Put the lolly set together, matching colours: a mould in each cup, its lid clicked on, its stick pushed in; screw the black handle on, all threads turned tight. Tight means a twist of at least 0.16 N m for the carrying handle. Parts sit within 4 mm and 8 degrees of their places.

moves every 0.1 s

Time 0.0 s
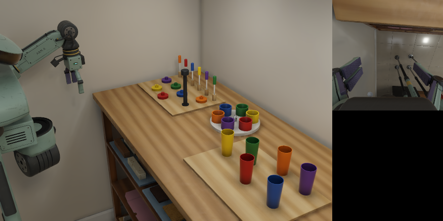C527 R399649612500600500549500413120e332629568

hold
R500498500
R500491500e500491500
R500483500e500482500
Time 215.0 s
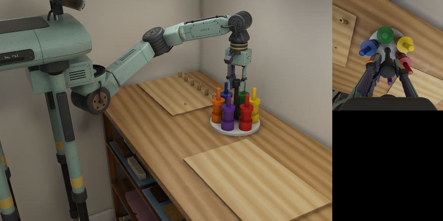C527 R562639583500600500570500429031e485606623

R498500499500561500500e504508501
R498500499500559500500
R498499500500559500500
R498499500500560500500e502505501
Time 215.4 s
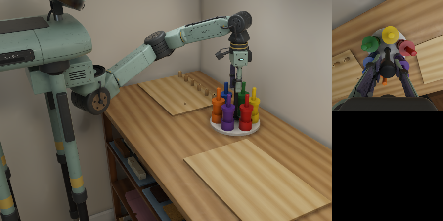C527 R562639582500600500494500400031e487610623

R498500500500561500500e498495500
R498499500501559500500
R498499500501559500500e502503500
R498499501501560500500e502502500
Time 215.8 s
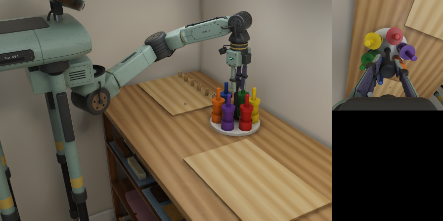C527 R562640582500600500421500438031e487610623

R498499501500559500500e497494500
R498499501500559500500
R499499501501560500500e500502501
R499499501501560500500e498499501
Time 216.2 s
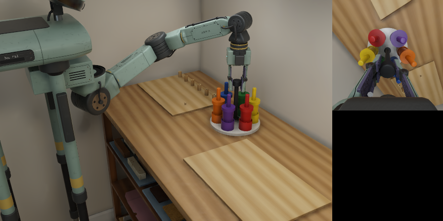C527 R562640582500600500401500516031e487610623

R499499501500560500500e497494500
R499499501500560500500
R499499501500558500500e501504501
R500499500500559500500e498496500
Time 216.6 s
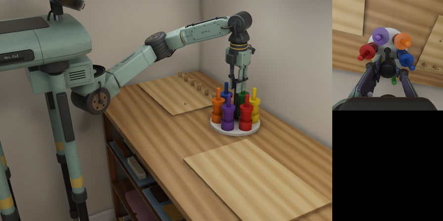C527 R562640582500600500446500584031e487610623

R500499500500559500500e497495500
R500499500500555500500
R500499500500537500500
hold
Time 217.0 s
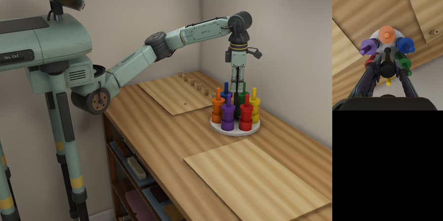C527 R562640582500600500515500599031e487610623

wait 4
R500498499
hold
hold
R500498500500500500511
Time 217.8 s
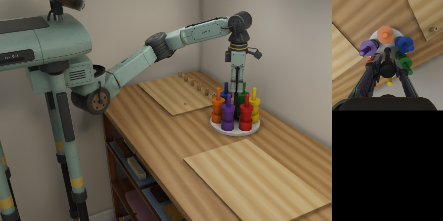C527 R562640582500600500517500599031e488610623

hold
hold
R500500500
hold
hold
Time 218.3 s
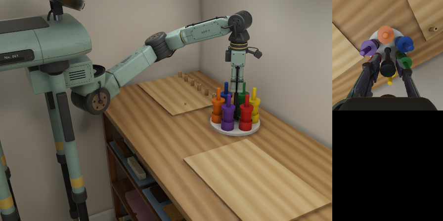C527 R562639582500600500517500599042e488610623

R500500500500489500500e496496501
R500500500500468500500
R499500500500451500500e495491500
R500500500500446500500
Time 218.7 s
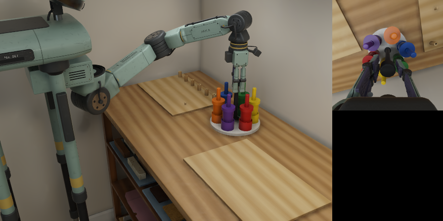C527 R561639582500600500478500598042e487608623

R500500500500445500500e495490499
R500500500500445500500
R500500500500444500500e495489499
R500500500500446500500
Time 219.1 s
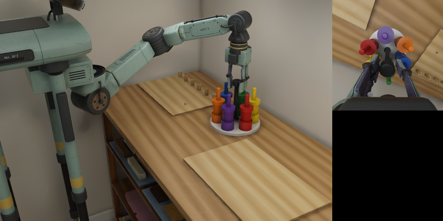C527 R561639582500600500416500554042e485604622

R500500500500445500500e495489498
R500500500500444500500
R500500500500445500500e494488497
R500500500500445499500
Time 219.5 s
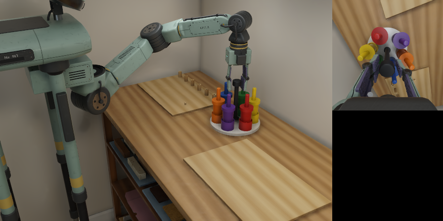C527 R561639582500600500402500478042e483600621

R500500500500446499500e499500501
R500500500499445500500
R500500500499444500500e502503501
R500499500500444500500
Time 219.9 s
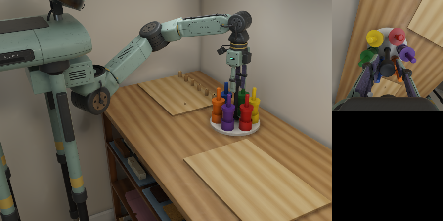C527 R562639582500600500446500416042e483599621

R500500500500445500500
R500500500500446500500e501502500
R500500500500446500500
R500500500500444500500
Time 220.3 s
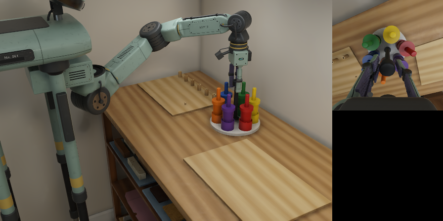C527 R561639582500600500520500402042e483599621

R500500500500456500500e502504501
R500500500500476500500
hold
hold
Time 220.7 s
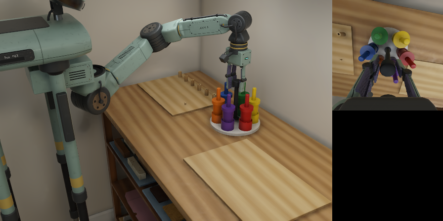C527 R562639582500600500557500418042e483600622

R500499500500501500473
R500500500
hold
hold
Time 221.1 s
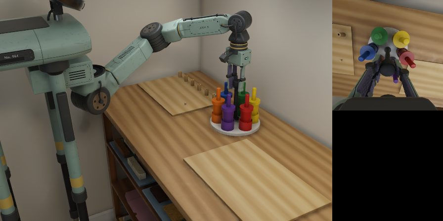C527 R562639582500600500557500418032e483600621

hold
hold
hold
hold
